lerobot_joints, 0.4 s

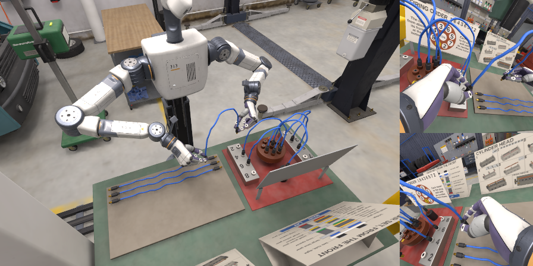R joints 80 60 -102 128 10 -34 143, 512 -78 175, 16 82 -55, 98 -20 0, 3, tips 15 35 124, 16 60 126, 6 45 63, -10 43 56, -22 42 50. L joints -6 60 -12 140 42 -39 85, 429 142 175, 15 -83 -53, -98 -18 1, 3, tips 16 -34 125, 16 -59 126, 7 -45 62, -10 -43 56, -22 -42 51. Torso joints 787. Base. Camera 1010 -290 902, -63 26 -73, 41 91 -4
{"right_j1.pos": 79.7, "right_j2.pos": 60.1, "right_j3.pos": -102.2, "right_j4.pos": 127.6, "right_j5.pos": 10.3, "right_j6.pos": -33.9, "right_j7.pos": 142.7, "right_grip.pos": 3, "right_thumb_x.pos": 14.8, "right_thumb_y.pos": 34.7, "right_thumb_z.pos": 124.3, "right_index_x.pos": 16.1, "right_index_y.pos": 59.6, "right_index_z.pos": 125.9, "right_middle_x.pos": 6.3, "right_middle_y.pos": 45.1, "right_middle_z.pos": 62.9, "right_ring_x.pos": -10.4, "right_ring_y.pos": 43.2, "right_ring_z.pos": 55.6, "right_little_x.pos": -21.8, "right_little_y.pos": 41.7, "right_little_z.pos": 50.5, "left_j1.pos": -5.6, "left_j2.pos": 59.5, "left_j3.pos": -11.9, "left_j4.pos": 140.0, "left_j5.pos": 42.3, "left_j6.pos": -38.9, "left_j7.pos": 85.4, "left_grip.pos": 3, "left_thumb_x.pos": 15.8, "left_thumb_y.pos": -34.3, "left_thumb_z.pos": 124.8, "left_index_x.pos": 15.9, "left_index_y.pos": -59.3, "left_index_z.pos": 126.2, "left_middle_x.pos": 6.7, "left_middle_y.pos": -45.4, "left_middle_z.pos": 62.0, "left_ring_x.pos": -10.1, "left_ring_y.pos": -43.3, "left_ring_z.pos": 55.8, "left_little_x.pos": -21.9, "left_little_y.pos": -41.6, "left_little_z.pos": 50.7, "t1.pos": 786.9, "forward.pos": 0.0, "left.pos": 0.0, "turn_left.pos": 0.0}

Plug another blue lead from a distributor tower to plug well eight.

{"right_j1.pos": 78.5, "right_j2.pos": 41.3, "right_j3.pos": -100.3, "right_j4.pos": 113.0, "right_j5.pos": 10.7, "right_j6.pos": -38.2, "right_j7.pos": 145.9, "right_grip.pos": 0, "right_thumb_x.pos": 17.8, "right_thumb_y.pos": 60.1, "right_thumb_z.pos": 113.3, "right_index_x.pos": 20.3, "right_index_y.pos": 33.4, "right_index_z.pos": 114.0, "right_middle_x.pos": 6.2, "right_middle_y.pos": 45.2, "right_middle_z.pos": 62.8, "right_ring_x.pos": -10.6, "right_ring_y.pos": 43.5, "right_ring_z.pos": 55.4, "right_little_x.pos": -21.1, "right_little_y.pos": 40.9, "right_little_z.pos": 51.1, "left_j1.pos": -18.9, "left_j2.pos": 66.9, "left_j3.pos": 3.1, "left_j4.pos": 135.4, "left_j5.pos": 44.6, "left_j6.pos": -31.7, "left_j7.pos": 88.9, "left_grip.pos": 0, "left_thumb_x.pos": 16.9, "left_thumb_y.pos": -47.9, "left_thumb_z.pos": 120.6, "left_index_x.pos": 18.1, "left_index_y.pos": -45.2, "left_index_z.pos": 121.3, "left_middle_x.pos": 6.7, "left_middle_y.pos": -45.4, "left_middle_z.pos": 61.9, "left_ring_x.pos": -10.6, "left_ring_y.pos": -43.7, "left_ring_z.pos": 55.2, "left_little_x.pos": -21.5, "left_little_y.pos": -41.5, "left_little_z.pos": 50.7, "t1.pos": 789.6, "forward.pos": 0.0, "left.pos": 0.1, "turn_left.pos": 0.0}
